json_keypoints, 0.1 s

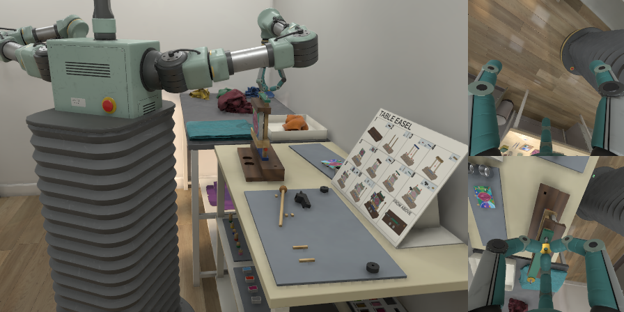R 412 -396 315, 1 0 -100, -21 98 0, 15, tips 0 -15 132, 14 7 132, -14 7 133. L 321 351 281, -1 0 -100, 0 -100 0, 142, tips 0 82 146, 72 -41 146, -72 -41 146. Base. Camera -999 -752 571, 89 30 -33, 33 -94 2
{"right": {"points": [411.5, -396.6, 434.8, 415.7, -413.6, 314.8, 408.5, -379.4, 314.8], "thumb": [0.0, -15.4, 132.2], "index": [13.5, 7.5, 132.5], "middle": [-13.8, 7.4, 132.6]}, "left": {"points": [322.2, 350.5, 401.0, 321.4, 269.7, 280.9, 321.3, 431.8, 281.1], "thumb": [0.0, 82.2, 146.1], "index": [72.0, -41.4, 146.2], "middle": [-71.9, -41.2, 145.9]}, "base": [0.0, 0.0, 0.000]}

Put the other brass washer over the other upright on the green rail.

{"right": {"points": [411.6, -396.5, 432.1, 414.3, -406.2, 312.1, 410.2, -386.7, 312.1], "thumb": [0.0, -12.6, 130.2], "index": [8.6, 5.0, 129.3], "middle": [-8.8, 5.0, 129.4]}, "left": {"points": [322.3, 350.7, 400.9, 321.4, 269.6, 280.8, 321.4, 431.7, 280.9], "thumb": [0.0, 82.6, 146.9], "index": [71.1, -41.5, 146.1], "middle": [-71.5, -41.1, 146.0]}}
